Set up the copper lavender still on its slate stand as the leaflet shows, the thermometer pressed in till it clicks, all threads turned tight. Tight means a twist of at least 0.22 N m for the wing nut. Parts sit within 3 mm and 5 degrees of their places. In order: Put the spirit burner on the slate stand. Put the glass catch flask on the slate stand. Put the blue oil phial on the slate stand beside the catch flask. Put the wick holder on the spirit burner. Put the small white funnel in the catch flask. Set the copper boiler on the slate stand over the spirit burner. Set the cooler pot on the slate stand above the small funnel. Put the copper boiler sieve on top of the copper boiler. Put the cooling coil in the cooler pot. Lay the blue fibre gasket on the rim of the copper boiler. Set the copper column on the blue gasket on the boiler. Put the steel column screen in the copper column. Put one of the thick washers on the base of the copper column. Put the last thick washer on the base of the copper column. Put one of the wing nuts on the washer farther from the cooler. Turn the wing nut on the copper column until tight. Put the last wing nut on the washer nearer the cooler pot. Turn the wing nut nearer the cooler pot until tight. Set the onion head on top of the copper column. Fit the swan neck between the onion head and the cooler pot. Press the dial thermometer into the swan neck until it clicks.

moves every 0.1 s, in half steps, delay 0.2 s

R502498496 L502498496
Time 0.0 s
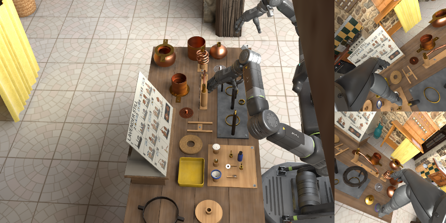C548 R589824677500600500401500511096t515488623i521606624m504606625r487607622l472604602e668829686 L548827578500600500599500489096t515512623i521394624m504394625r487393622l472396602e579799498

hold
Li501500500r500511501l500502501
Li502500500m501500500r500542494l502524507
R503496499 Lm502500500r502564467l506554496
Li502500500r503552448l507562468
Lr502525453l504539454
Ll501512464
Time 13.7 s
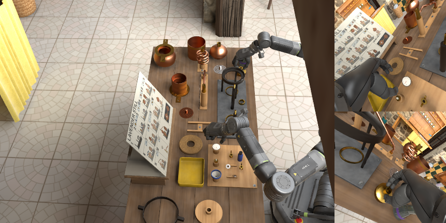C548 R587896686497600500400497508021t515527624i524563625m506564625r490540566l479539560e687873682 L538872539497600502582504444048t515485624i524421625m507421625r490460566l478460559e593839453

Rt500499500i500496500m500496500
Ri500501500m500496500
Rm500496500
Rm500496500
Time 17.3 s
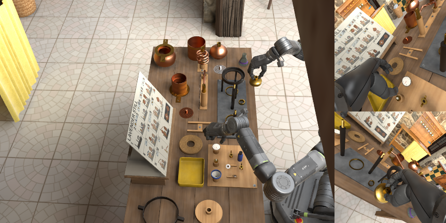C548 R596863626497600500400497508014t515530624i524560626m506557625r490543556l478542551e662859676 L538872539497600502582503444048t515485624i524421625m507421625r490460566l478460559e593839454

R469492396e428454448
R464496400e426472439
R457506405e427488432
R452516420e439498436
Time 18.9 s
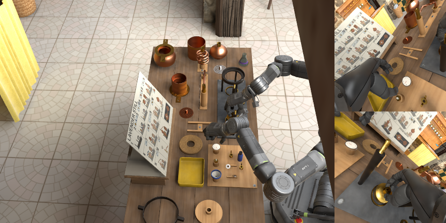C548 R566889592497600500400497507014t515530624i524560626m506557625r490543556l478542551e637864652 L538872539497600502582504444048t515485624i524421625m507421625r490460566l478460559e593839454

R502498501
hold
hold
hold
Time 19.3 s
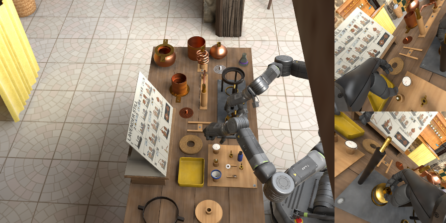C548 R565889592497600500400497507014t516530624i524560626m506557625r490543556l478542551e637864652 L538872539497600502582504444048t515485624i524421625m507421625r490460566l478460559e593839454

R504498502
R505498503
R504502505
R504506505
R504508502m500492497
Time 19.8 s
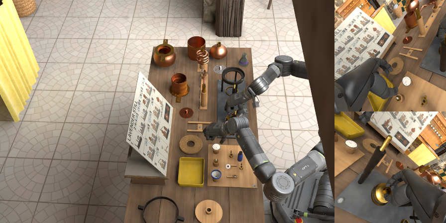C548 R566890592497600500400496507014t516530624i524560626m506557625r490543556l478542551e637864652 L538872539497600502582504444048t515485624i524421625m507421625r490460566l478460559e593839454

R502508501
R503508499
R503508499
R502508501
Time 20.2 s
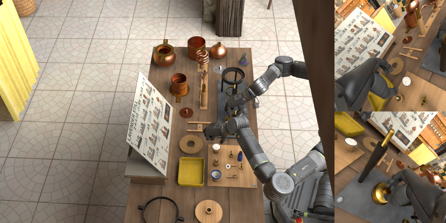C548 R566892592497600500400497507014t516529624i524560626m507557625r490543556l478542551e638866652 L538872539497600502582504444048t515485624i524421625m507421625r490460566l478460559e593839454

R502496501
hold
R504494497
hold
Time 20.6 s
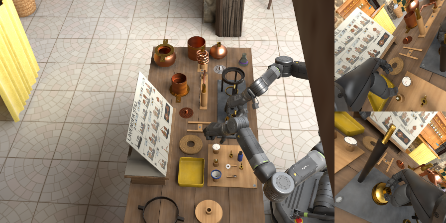C548 R566892592497600500400497507014t516530624i524560626m507557626r490543556l478542551e638866652 L538872539497600502582503444048t515485624i524421625m507421625r490460566l478460559e593839454

hold
hold
hold
hold
R504496500503500499500
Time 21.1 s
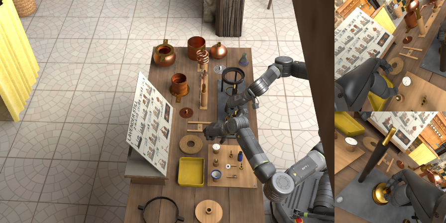C548 R566892592496600500400496507014t516530624i524560626m507557626r490543556l478542551e638866652 L538872539497600502582503444048t515485624i524421625m507421625r490460566l478460559e593839454

R503496499505500498500
R504498497508500497500
R503500499508500497500
R503502499505500498500
R503504499503500499500
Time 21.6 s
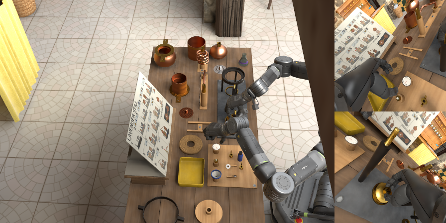C548 R566892592498600505400498508014t516530624i524560626m507557626r490543556l478542551e636865651 L538872539497600502582504444048t515485624i524421625m507421625r490460566l478460559e593839454

R505506498
R505506498
R502496501500500500500
R503496499t502520494m499491495
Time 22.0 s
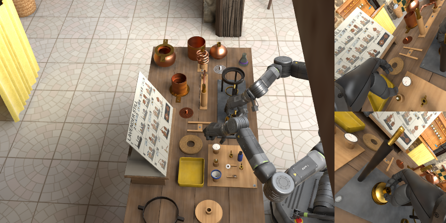C548 R566893592498600506400498508014t516530624i524560626m507557626r490543556l478542551e636865650 L538872539497600502582504444048t515485624i524421625m507421625r490460566l478460559e593839454

hold
hold
R504496502
hold
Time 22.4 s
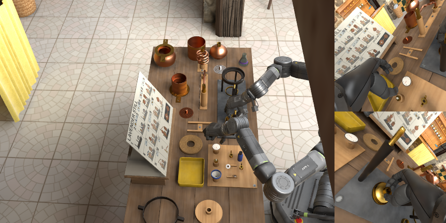C548 R566893592498600506400498508014t516529624i524560626m507556625r490543556l478542551e636865650 L538872539497600502582503444048t515485624i524421625m507421625r490460566l478460559e593839453

Rt501518494i498489496m499494497
R503496499t500508498i499495499m500497499
Rt500499500i500501500m500501500
Rt500499500i500501500
Rt500498500i500502500m500502500
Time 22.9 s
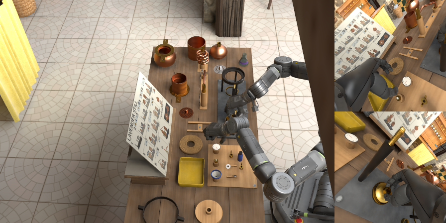C548 R566893592498600506400498508015t516529625i524560626m506557625r490543556l478542551e636865650 L538872539497600502583504444048t515485624i524421625m507421625r490460566l478460559e593839454

Rt500498500i500502500m500502500
Rt500496500i500505500m500505500r500500501
Rt500493499i500508499m500513499r500497503l500500503
Rt499496500r500498506l501498505
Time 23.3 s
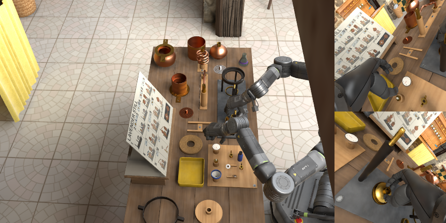C548 R566893592498600507400498508020t516526625i524563626m506560626r490543556l478542551e636864650 L538872539497600502582504444048t515485624i524421625m507421625r490460566l478460559e593839454

Rt499499500m500507500r500499504l500499503
Ri500502500r500500503l501498505
Rr500500502
Rl501499504
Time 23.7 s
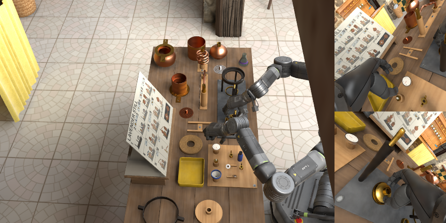C548 R566892592498600506400498508034t515522625i524570625m506572625r490541561l478540555e636864650 L538872539497600502582504444048t515485624i524421625m507421625r490460566l478460559e593839454

Rr500500502l500500502
Rr500500502
Rr500500502
Rr500500502
hold
R504498502
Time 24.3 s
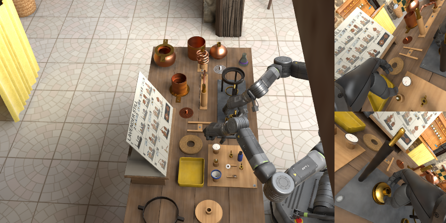C548 R566893592498600507400498508033t515523625i524571625m506571625r490540565l478539559e636864650 L538872539497600502582504444048t515485624i524421625m507421625r490460566l478460559e593839454

hold
R504498502
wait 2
Re499512493
Re499540481
Re500566466
Re501576455
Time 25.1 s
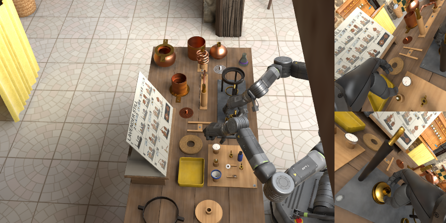C548 R566892592498600506400498508033t515523625i524571625m506571625r490540566l478539559e636868649 L538872539497600502582504444048t515485624i524421625m507421625r490460566l478460559e593839454

Re502572449
Re504568446
R502498501502500501500e504562441
Re506556437
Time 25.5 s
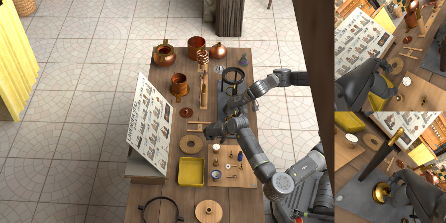C548 R566892592498600506400498508033t515523625i524571625m506571625r490540566l478539559e637883639 L538872539497600502583503444048t515485624i524421625m507421625r490460566l478460559e593839454

Re503536456
hold
R504498502
R504498502500500500500
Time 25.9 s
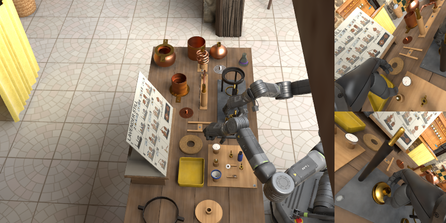C548 R566893592498600507400498508033t515523625i524571625m506571625r490540566l478539559e638891631 L538872539497600502583504444048t515485624i524421625m507421625r490460566l478460559e592839454

hold
hold
R502490501t500494500i500506500m500506500
R502478501t500488500i500512500m500512500e491482504
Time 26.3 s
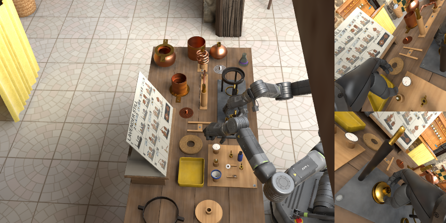C548 R566893592498600507400498508033t515523625i524571625m506571625r490540566l478539559e638891631 L538872539497600502582504444048t515485624i524421625m507421625r490460566l478460559e592839454

R499464502498498504500t500488500i500512500m500512500e489470517
R495454506497496510500e490462528
R488434510494494520500e493452544
R483408511492490528500e495434561
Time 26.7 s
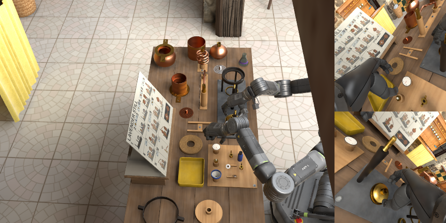C548 R565885593494600505400493506058t515510625i524583625m507583625r490540566l478539559e636886634 L538872539497600502582504444048t515485624i524421625m507421625r490460566l478460559e593839454

R483384511490484536500e502418573
R486368506488478544500e512422572
R494364495486470549500e516454551
R500362482483462554500e515484531
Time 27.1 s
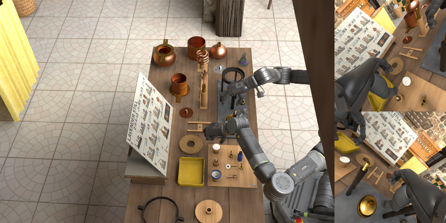C548 R560864594471596498404471497059t515510625i524584625m506584625r490540566l478539559e636871648 L538872539497600502582504444048t515485624i524421625m507421625r490460566l478460559e593839454

R509368471481456558500
R520374461478452559500
R536380458470448561500
R550384461462448564500
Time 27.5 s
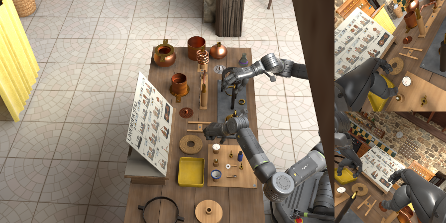C548 R560836587441576473427435477059t515510625i524584625m506584625r490540566l478539559e639870653 L538872539497600502582504444048t515485624i524421625m507421625r490460566l478460559e593839454

R559392479454452562500
R564396500446458560500
R559408529441470552500
R555418554435478547500
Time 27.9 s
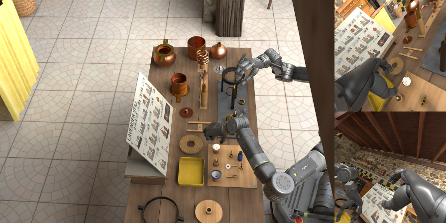C548 R571812580433533434470406484059t515510625i524584625m506584625r490540566l478539559e643880652 L538872539497600502582504444048t515485624i524421625m507421625r490460566l478460559e593839454

R545432582430488538500
R532448607425498531500e539530520
R521468624426508524500e537534511
R513486631430514517500e522556471
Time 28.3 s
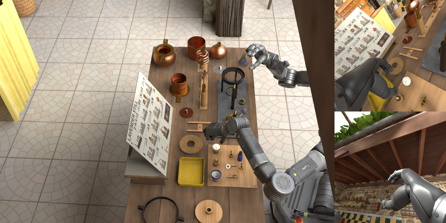C548 R581795596438478425499405530059t515510625i524584625m506584625r490540566l478539559e650889653 L538872539497600502582504444048t515485624i524421625m507421625r490460566l478460559e593839454

R506506634432518509500e512570439
R498526632436522502500e516556456
R497542630440524498500e522542471
R496554629442526494500e526530489
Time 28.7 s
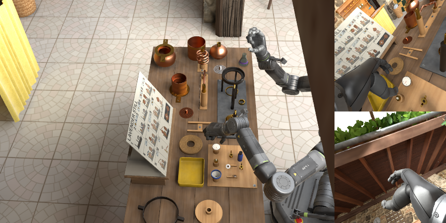C548 R582794627432440457513433573059t515510625i524584625m506584625r490540566l478539559e654900646 L538872539497600502583503444048t515485624i524421625m507421625r490460566l478460559e593839453

R498566621447528490500e524530485
R497576614448530486500e520530479
R499586606450530483500e523526490
R503592601451530481500e523524487
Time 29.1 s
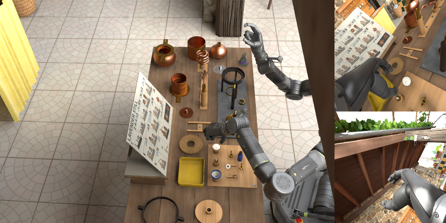C548 R581808654423436496526463589059t515510625i524584625m506584625r490540566l478539559e660906644 L538872539497600502582503444048t515485624i524421625m507421625r490460566l478460559e593839454

R510600593455530479500e521528477
R514606584457530475500e523520490
R521610576458532473500e524518492
R525610569460532472500e518520482
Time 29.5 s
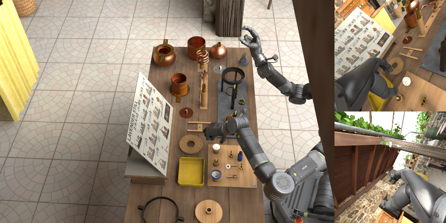C548 R582827672417450527539484591059t515510625i524584625m506584625r490540566l478539559e665911642 L538872539497600502582504444048t515485624i524421625m507421625r490460566l478460559e593839453

R531612561461532471500e519520485
R538614556462532469500e522514496
R546612547463530467500e523514492
R550608538464530465500e517518480
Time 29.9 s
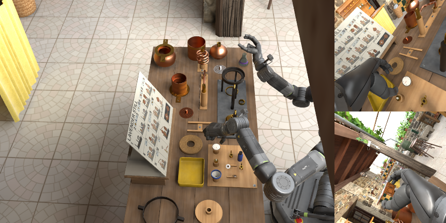C548 R589855687421484559560499580059t515510625i524584625m506584625r490540566l478539559e670915640 L538872539497600502582504444048t515485624i524421625m507421625r490460566l478460559e593839454

R549598528468526467500e514516482
R546584520472524472500e514510491
R537564515479518480500e512506495
R527546514487512486500e509504496
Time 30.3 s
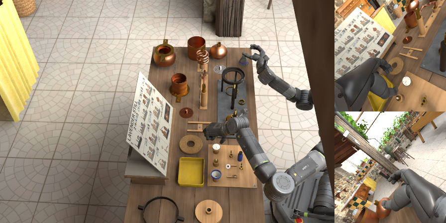C548 R598874693431511571572500570059t515510625i524584625m506584625r490540566l478539559e674918637 L538872539497600502582503444048t515485624i524421625m507421625r490460566l478460559e593839454

R515530515493508492500
R504518518
R499510515
hold
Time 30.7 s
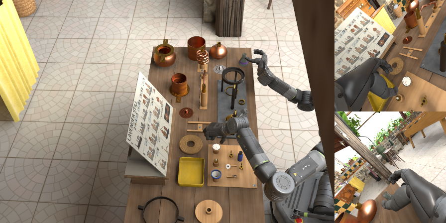C548 R602883697437521575576499565059t515510625i524584625m506584625r490540566l478539559e676919637 L538872539497600502582504444048t515485624i524421625m507421625r490460566l478460559e593839454

hold
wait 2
R498506504t500505500i500496500m500497500
R495516509t500507500i500494500m500495500
R488526519m500495500
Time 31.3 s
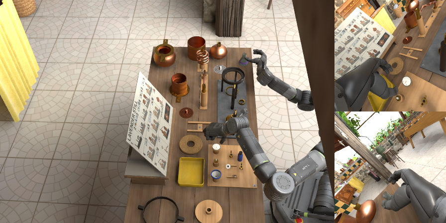C548 R601883697436520574576499565058t515511625i524583625m506583625r490540566l478539559e676919637 L538872539497600502582504444048t515485624i524421625m507421625r490460566l478460559e593839454

R482530526t500504500i500495500m500495500
R479524527t500504500i500495500m500495500
R480516526m500495500
R486508518t500504500i500495500m500495500
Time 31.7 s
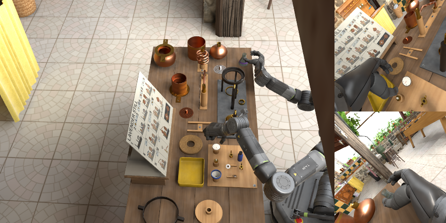C548 R598889701437521575576499565045t515517625i524577625m506578625r490540566l478539559e675918637 L538872539497600502582504444048t515485624i524421625m507421625r490460566l478460559e593839454

R493504512t500504500i500496500m500495500
R499500506t500504500i500496500m500495500
Rt500505500i500496500m500495500
Rt500505500i500496500m500495500
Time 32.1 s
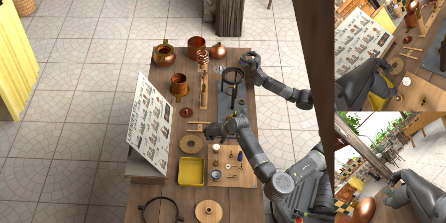C548 R595891705436520574576499565034t515522625i524571625m506571625r490540566l478539559e674917638 L538872539497600502582504444048t515485624i524421625m507421625r490460566l478460559e593839454

Rt500505500i500496500m500495500
Rt500505500i500496500m500495500
Rt500505500i500496500m500495500
Rt500502499i499500500m500499499
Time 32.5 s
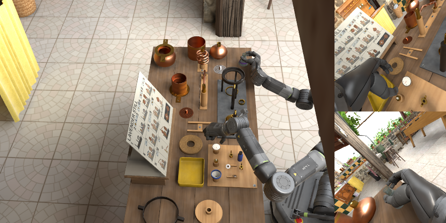C548 R595891705436521574576499565025t515526625i524567625m506566626r490540566l478539559e674917638 L538872539497600502582504444048t515485624i524421625m507421625r490460566l478460559e593839454

Rt501509497i499498499m500497498r500500499l501500499
Rt501516495i499495498m499494497r500500497l501500497
Rt501518495i499492498m499491497
Rr500500497
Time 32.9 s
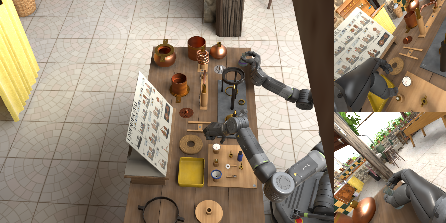C548 R595891705436521574576499565022t515528624i524566625m506565625r490540564l479539558e674917638 L538872539497600502583504444048t515485624i524421625m507421625r490460566l478460559e593839454

Rr500500497l500500498
Rl500500498
Rr500500497l500500498
Rr500500497l500501498
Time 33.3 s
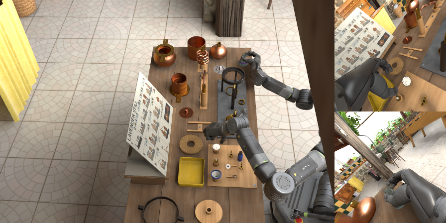C548 R595891704436521574576499565021t515529624i523566625m506564625r491540561l479540555e674917638 L538872539497600502582504444048t515485624i524421625m507421625r490460566l478460559e593839454

hold
Rr499501498l500501498
R502492501
R503480499
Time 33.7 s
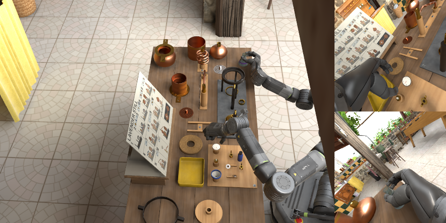C548 R595891704436521574576499565021t515529624i523566625m506564625r490541558l479541553e674917638 L538872539497600502582504444048t515485624i524421625m507421625r490460566l478460559e593839454

R506466489499496502500r500501499l500501499
R509458473499492502500e502500505
R516460448500482500500e521508500
R523470422500470500500r500501499l500500499e543520491
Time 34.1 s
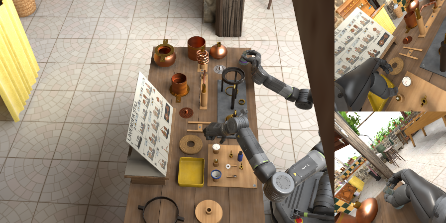C548 R596884700433521572573500568021t515529624i523566625m506564625r490542557l478542552e673917638 L538872539497600502582503444048t515485624i524421625m507421625r490460566l478460559e593839454

R527482406500460500500e564528486
R529494398500454500500e579528487
R528502399500450500500e588522492
R526508399500448500500e594516497
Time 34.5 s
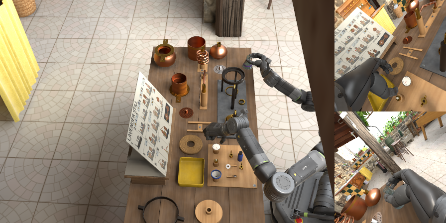C548 R600881683418521553554500584021t515529624i523566625m506564625r490542556l478542551e686922636 L538872539497600502582503444048t515485624i524421625m507421625r490460566l478460559e593839453

R524510399500450500500e588508501
R518510397499454502500
R507510400499462502500
R496508410500472500500
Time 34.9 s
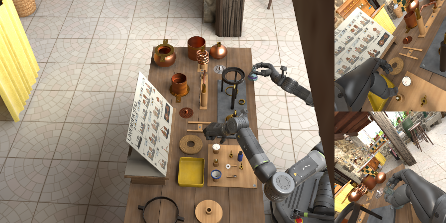C548 R604884657404521518518501598021t515529624i523566625m506564625r490542556l478542551e703924635 L538872539497600502582504444048t515485624i524421625m507421625r490460566l478460559e593839454

R479506432502482501500
R462504457
R447502481
R436500498
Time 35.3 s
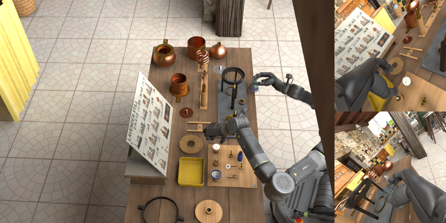C548 R600885644402521508508500600021t515529624i523566625m506564625r490542556l478542551e703926631 L538872539497600502582504444048t515485624i524421625m507421625r490460566l478460559e592839454

R429498506
R429498506
R432496505
R434496506e441480518
